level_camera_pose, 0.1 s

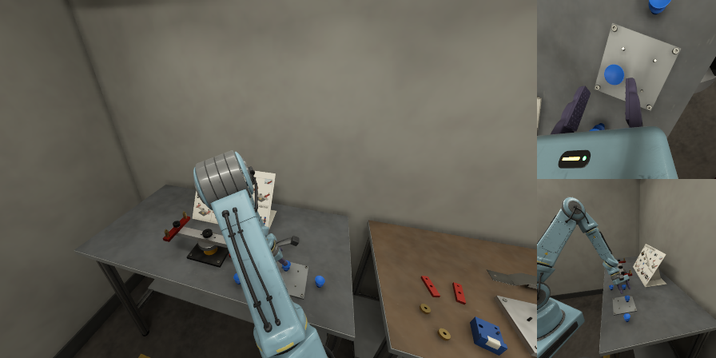R 58 655 521, 53 84 12, 25 -1 -97, 55. Base. Camera 746, 0 50 87, 100 0 0
R515664380553584512525499403055 B500500500

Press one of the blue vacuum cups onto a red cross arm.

hold
